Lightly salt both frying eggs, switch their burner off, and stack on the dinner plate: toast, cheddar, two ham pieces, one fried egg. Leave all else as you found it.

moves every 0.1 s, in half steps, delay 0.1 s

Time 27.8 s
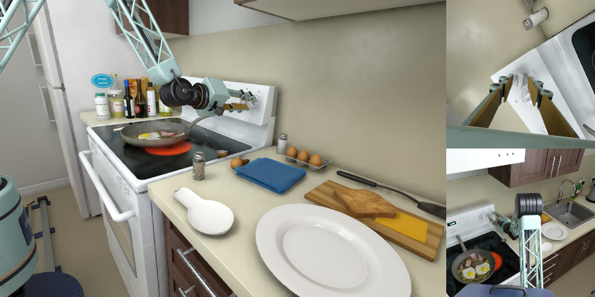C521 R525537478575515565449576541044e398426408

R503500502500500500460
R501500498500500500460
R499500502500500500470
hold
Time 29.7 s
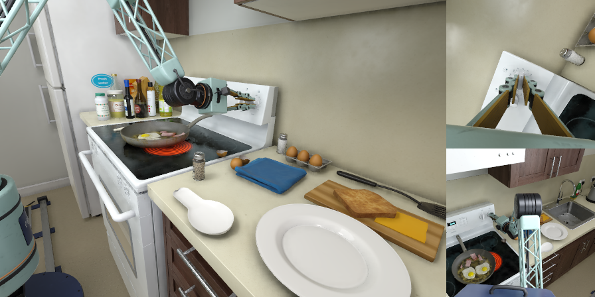C521 R526537479575515565512593464014e398427409

R501502498442488449500
R501502498440488448500
R501502498440488448500
R502504497440488448500
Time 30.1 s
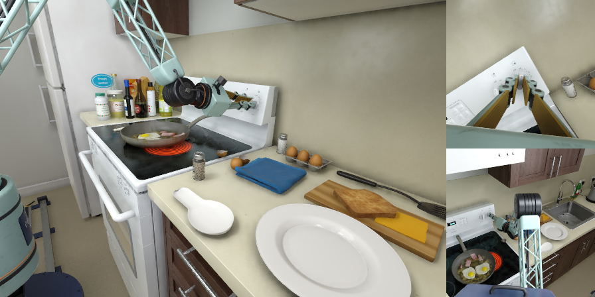C521 R526537479575515565547557432014e398427409

R502504497444488453500
R502504497454490461500
R502504497470494473530
hold
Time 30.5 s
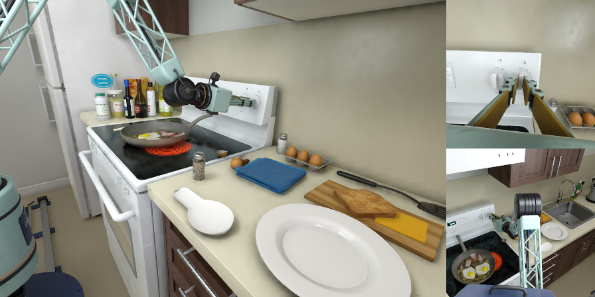C521 R526537479574515565565506424014e398427409

hold
hold
R500500500498500499500
hold
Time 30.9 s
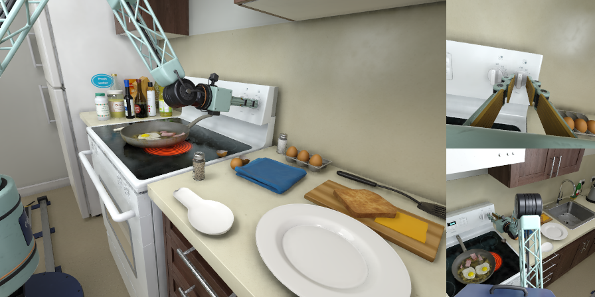C521 R526538478574515565566499425040e399427408

hold
hold
hold
hold
R492500493497502501500
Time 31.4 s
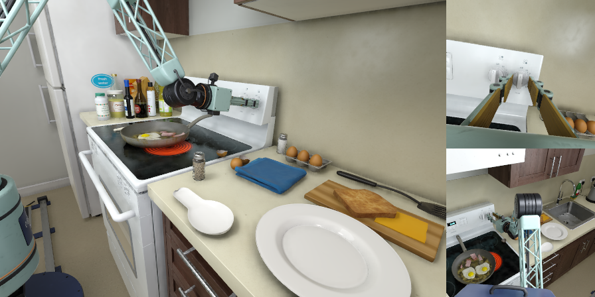C521 R526537479574515565566498425044e399427409

R483498485495502501500
R471494475487504502500
R467496466476508502500
R471498459464510502500
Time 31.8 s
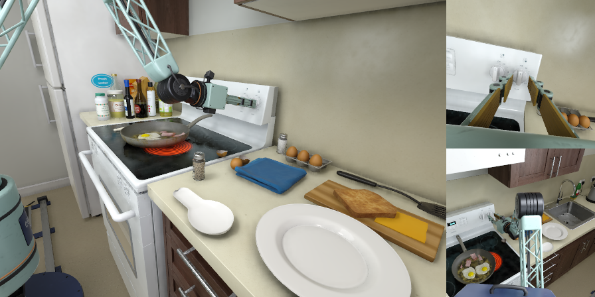C521 R522537474576520562564493424044e394424407

R483506455456510504500
R500514453449510507500
R513522452445508509540
R524530452445506514540
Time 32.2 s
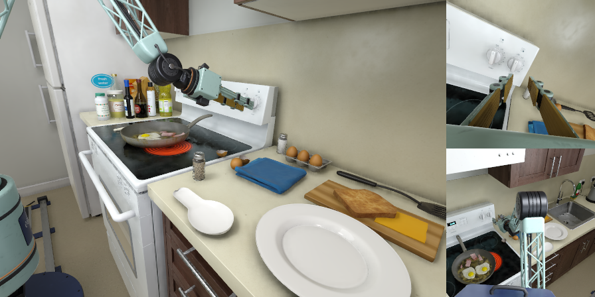C521 R519539464579539547560469426044e381415406

R530532446446506516540
R531534444445502521540
R531534444451500524540
R526524453464500521540
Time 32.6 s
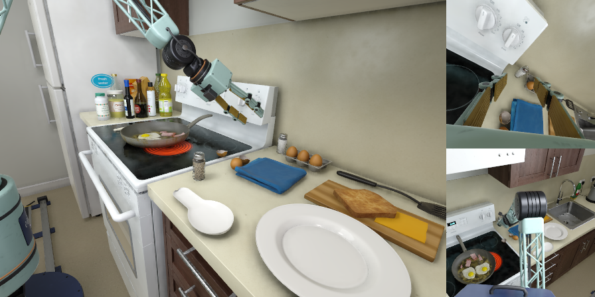C521 R526547453573563527565450442084e379414407

R519514469476498516540
R518506474485496514500
R518510474486496515500
R516514473485496514500
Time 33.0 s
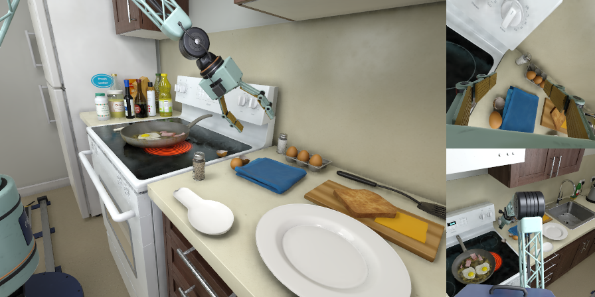C521 R529550447564575517572449452131e382416408

R522522464480494518500
R529530448476488528500
R537540438477482538500
R535542437483476544500
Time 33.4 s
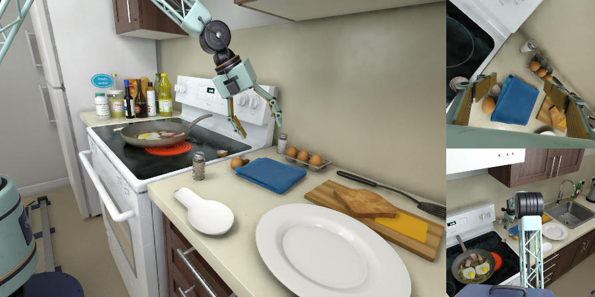C521 R535556438548587508584457466131e391422408

R533538441490474540500
R531536449497476536500
R523526462501480526500
R517520475502486515500
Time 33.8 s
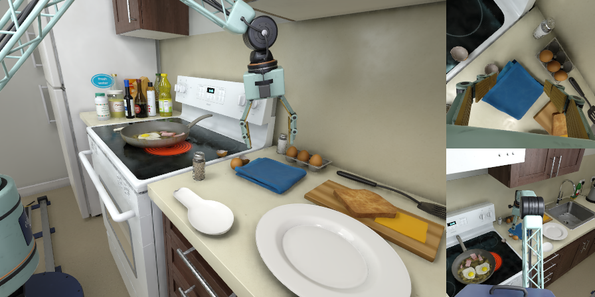C521 R541563425519598509597482486132e413438403

R508510486502492508500
hold
hold
hold
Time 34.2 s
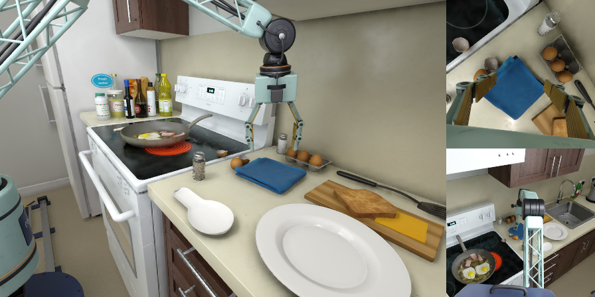C521 R543565423512599511599489491132e421446400

hold
B500497500
B500490500
B500479500
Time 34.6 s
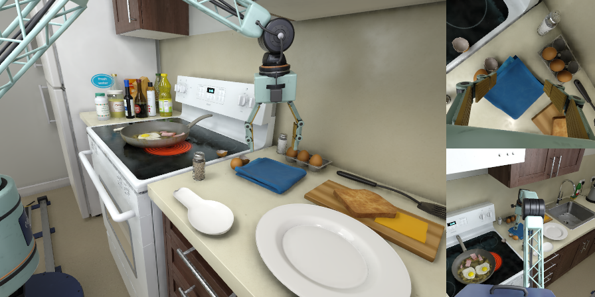C521 R543565422513599511599488491131e421445400

B500468501
B499459501
B499451501
B500445500
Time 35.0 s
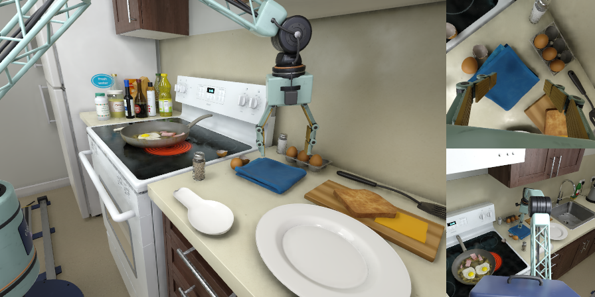C521 R553565411513599511599488491131e429445391

B499441500
B499439501
B500439501
B499441501
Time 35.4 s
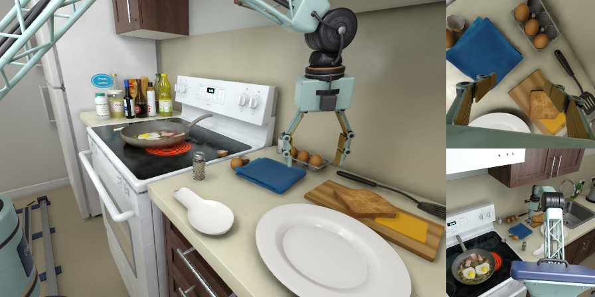C521 R570565392513599511599488491131e445445371

B499445501
B500451501
B499459500
B499468500
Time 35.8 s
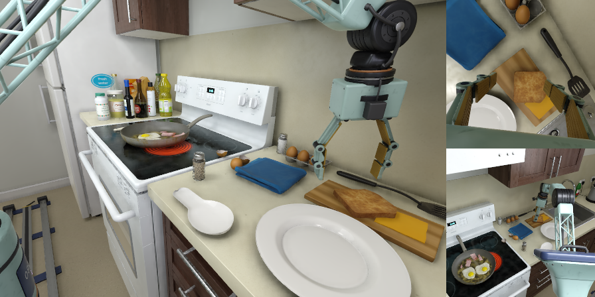C521 R585565375513599511599488492131e462445353

B500478500
B500489500
hold
hold
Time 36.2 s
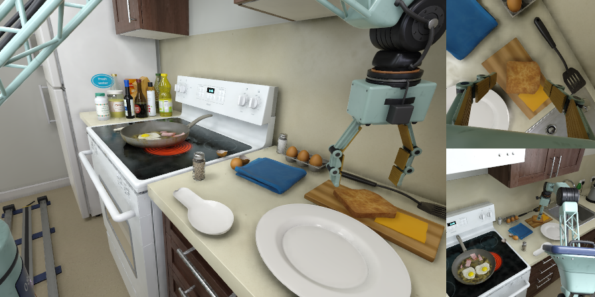C521 R591565368512599512599488492131e469445345

hold
hold
R500502500
R504508500498498503500
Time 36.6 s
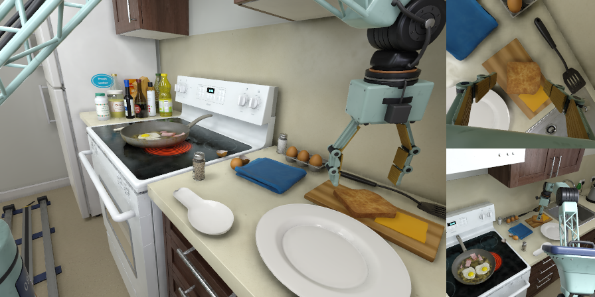C521 R590565369513599511599488491131e468445346

R512518500493494508500
R521536501487490513500
R522546502486490515500
R521552501487492513500
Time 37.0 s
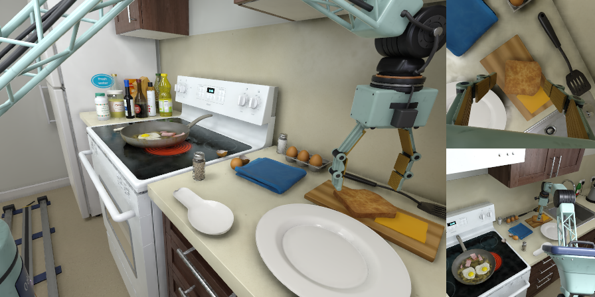C521 R593570369505600506600495497131e474452348

R513546498490494508500
R506534501
R502520501498498499500
R500508500
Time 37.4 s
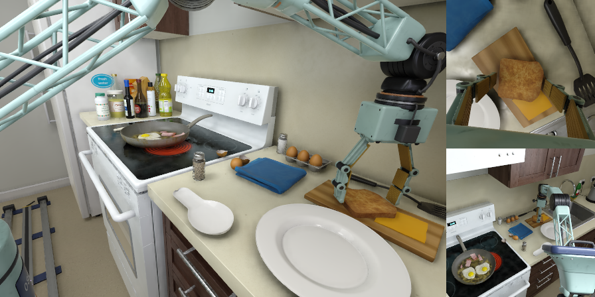C521 R596579369500600500600500501132e483464351

hold
hold
R500500500500500500473
hold
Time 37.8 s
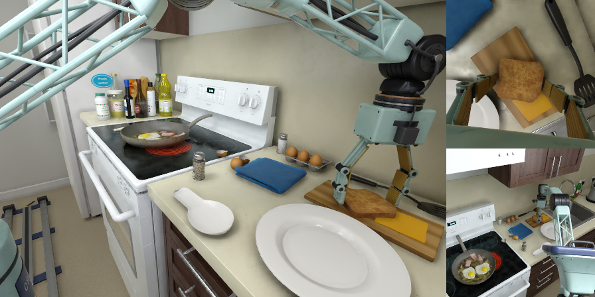C521 R596579369500600500600500502131e483464351

R500500500
hold
hold
R500502500500500500497
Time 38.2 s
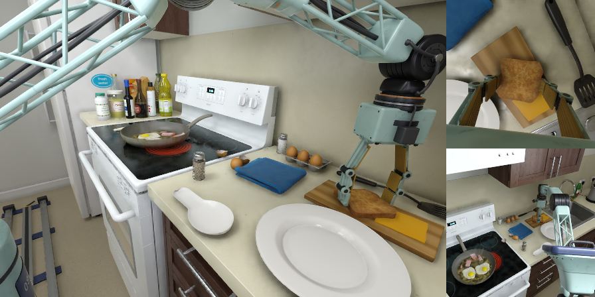C521 R596579369500600500600500502105e483464351

hold
hold
R499502502500502500500
R495502509500508500500
R491500518500516500500
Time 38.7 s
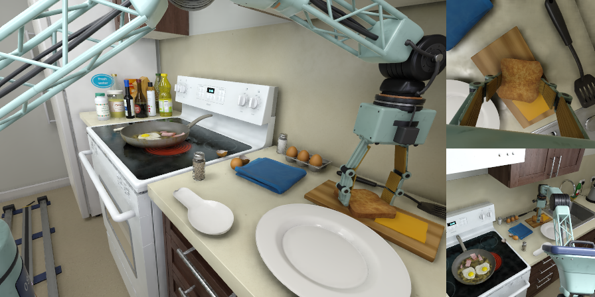C521 R596579369500600500600500501102e483464351

R484500530500526500500
R480502537500534500500
R476500539500538500500
R476498539500538500500
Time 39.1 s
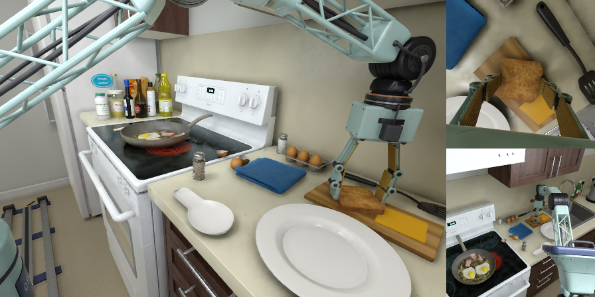C521 R592580375500600500598500482102e481462354

R477498542500536500500
R478500540500536500500
R479502539502536501500
R479500539500534500500
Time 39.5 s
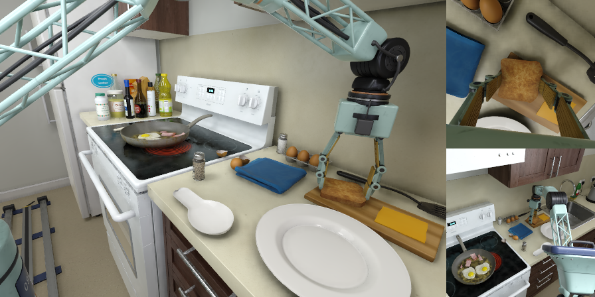C521 R587580384501600500589499455102e477458359

R481502531498526496500
R485502521493516491500
R488502512492508490500
R494504506493502491500
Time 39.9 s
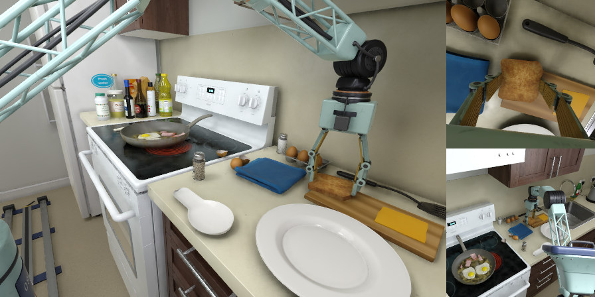C521 R583580390504600497578495438102e473455364

R499500502496500495500
hold
hold
R500500500500500500490
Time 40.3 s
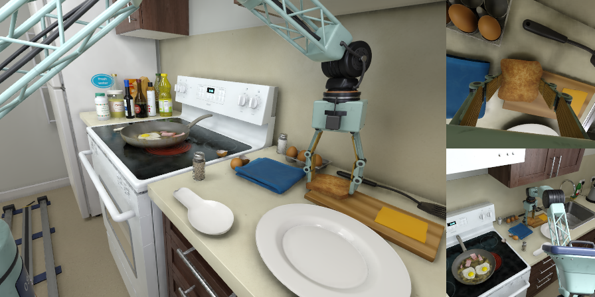C521 R583580391508599493577490437102e470452366

R500500500500500500490
R500500500500500500490
R500502500500500500490
hold
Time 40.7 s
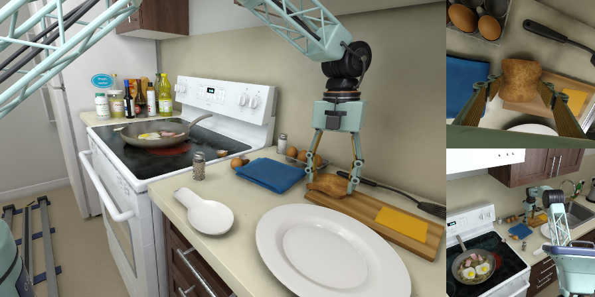C521 R583580391508599493577490437092e470452366

R500500500
R500498500
R498490499503500502500
R495478497504500505500
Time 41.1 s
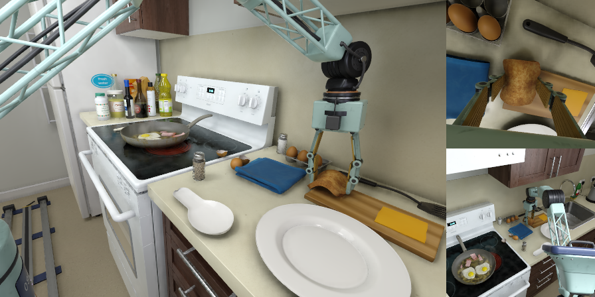C521 R583580391508599493577490437086e470452366

R492462493507498509500
R489454491508498510500
R492460490507500509500
R494472494505502508500
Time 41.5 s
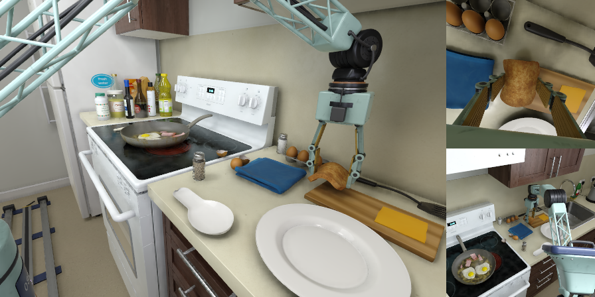C521 R581573390503600498578496437086e470451363

R498488499
hold
hold
hold
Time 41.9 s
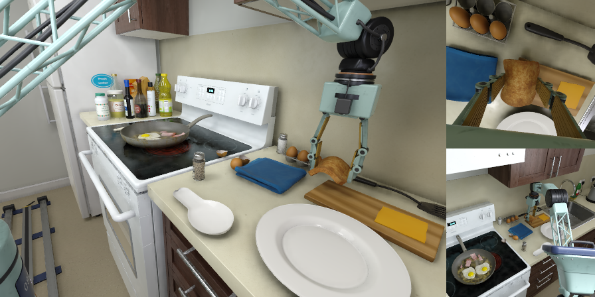C521 R580569389500600500577500437086e470451361

hold
hold
R495500490
R488498474500502500500
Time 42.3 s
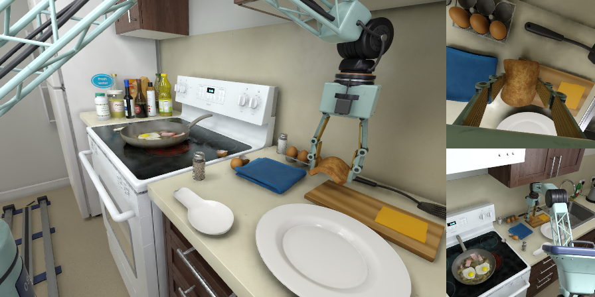C521 R580569389500600500577500436086e470451361

R477496453500504500500
R471494436500506500500
R461492418500508500500
R455492408502508501500
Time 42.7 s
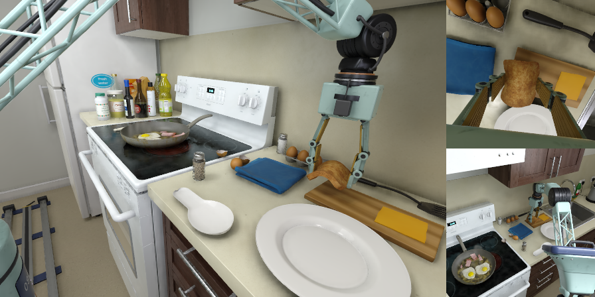C521 R576569380500600500576500434086e466445356

R453490404502510501500
R454492405499510502500
R453492404496508502500
R454496405496508502500
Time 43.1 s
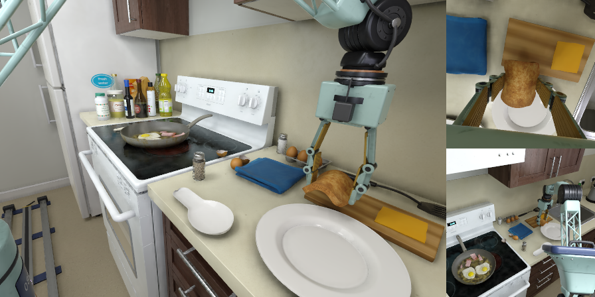C521 R566567359501600501571500429086e458435344

R455506408498508503500
R458520414498506503500
R466538428498504503500
R474548442
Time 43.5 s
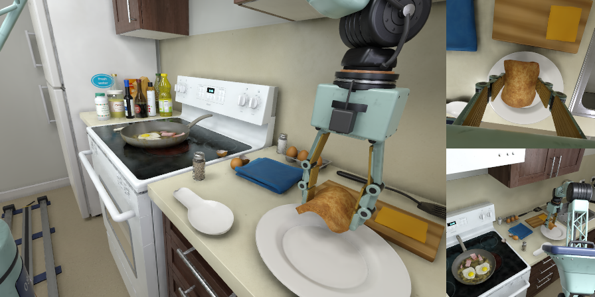C521 R556569339501600501567500425086e451429334

R482548461
R488542477
R496528491
R499518497497500501540
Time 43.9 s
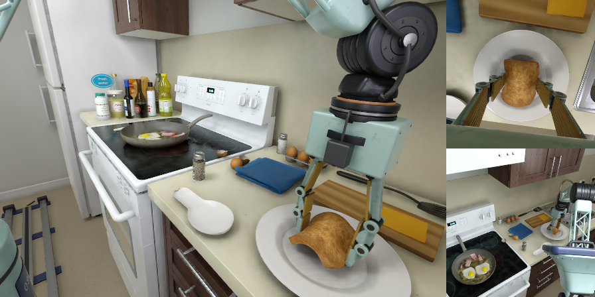C521 R552579330500600501566501425086e453430330

R499508502498500499540
R499502502498500499540
R500498500500500500533
hold
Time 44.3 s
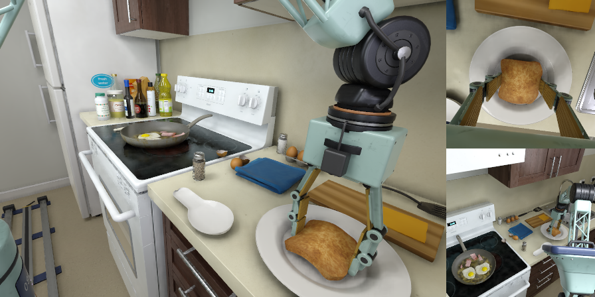C521 R551581329500600500566500425109e453430330

hold
hold
hold
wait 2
R500490500
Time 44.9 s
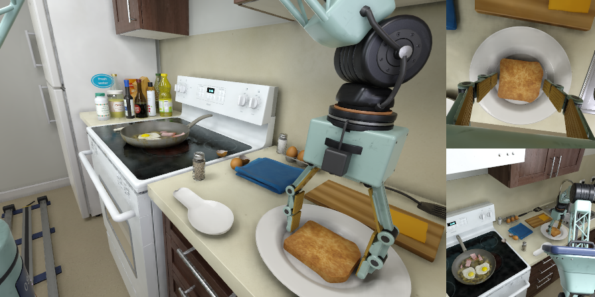C521 R552581329500600500566500425128e454431330

R502476501
R509460505
R518450509500500500460
R535446519499498502460
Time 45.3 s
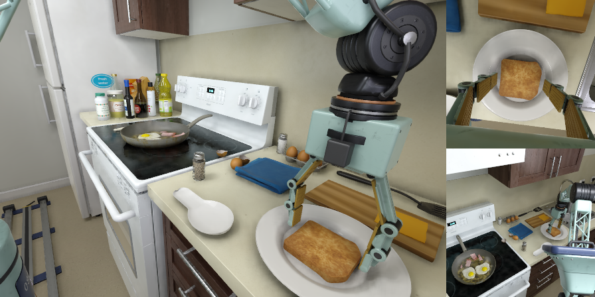C521 R552576330500600500566500425128e452429330

R552448526499498502460
R567462536500498500460
R578474537500498500460
R586488543500496500460
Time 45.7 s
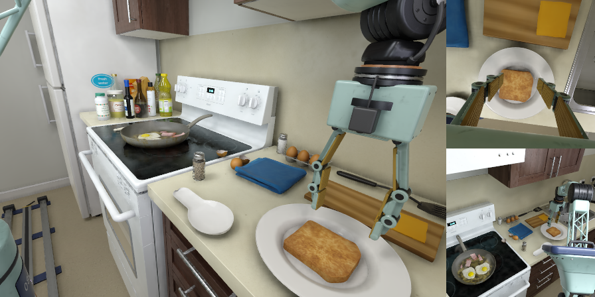C521 R563565335500600500567500426089e455432333

R587498545501496498460
R585504544501498498471
R588508544500498496500
R590512545500496496500
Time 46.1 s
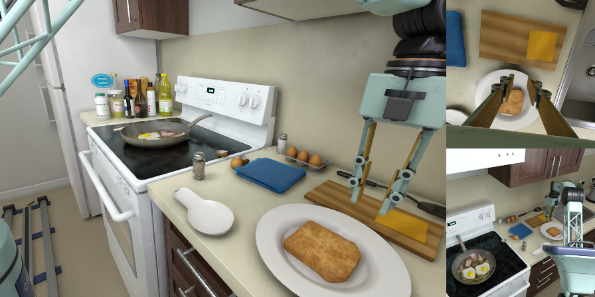C521 R581563345498600500568501427032e469445338

R585508544
R581510540502496497500
R568508534
R548506524
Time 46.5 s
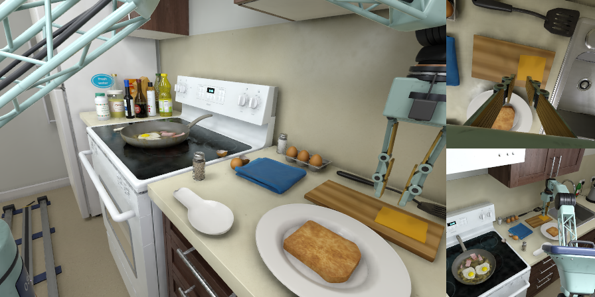C521 R599564354498600500570501429032e484464343

R532506517
R515502507
R506502501
hold
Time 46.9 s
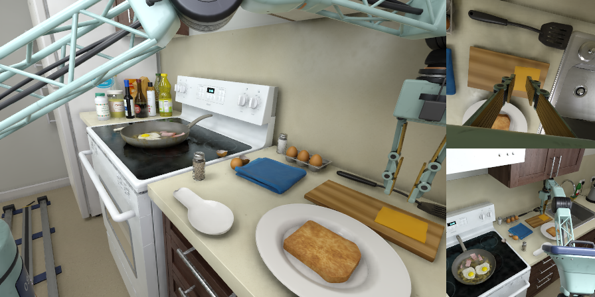C521 R606565358499600500571501429032e490474346

hold
R498508499
R497516498
R494528494500502500500
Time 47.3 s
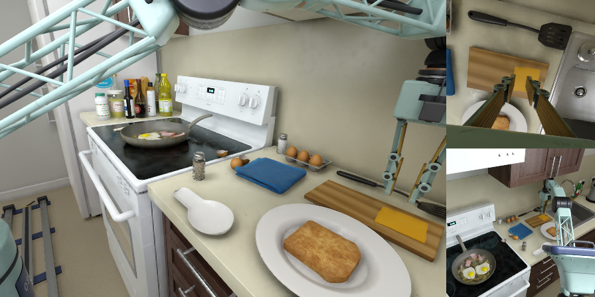C521 R606566358500600500571500429032e489473345

R492538490500504500500
R492542490500504500500
R492540493500504500500
R495534497
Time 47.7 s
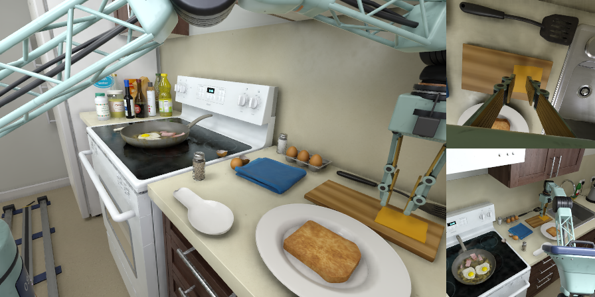C521 R605573356500600500569500428032e489472344

R498528499
R500520500
R500512500
hold
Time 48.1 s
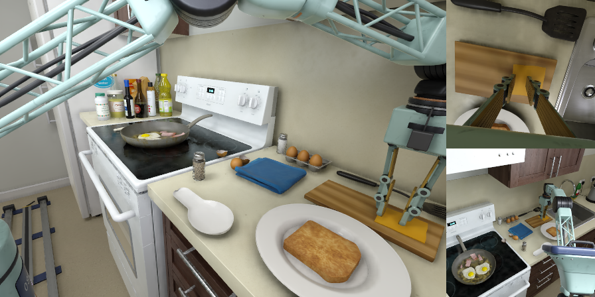C521 R604579356500600500568500427032e489472344

hold
R500512500500500500490
R500512500500500500490
R500510500500500500490
